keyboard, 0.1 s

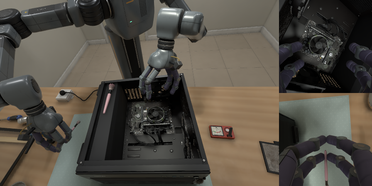R -414 507 203, -2 95 -30, -100 0 9, 0, tips 22 -6 176, 22 10 176, -22 11 176, -22 -11 176. L 9 450 387, -22 91 -35, -84 -36 -40, 100, tips 22 60 176, 22 -59 176, -22 -59 176, -22 60 176. Camera 681, -12 75 65, 99 16 0

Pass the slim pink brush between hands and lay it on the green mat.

R> a6 f22 s2 L> a5 f6 s2 i1 l1
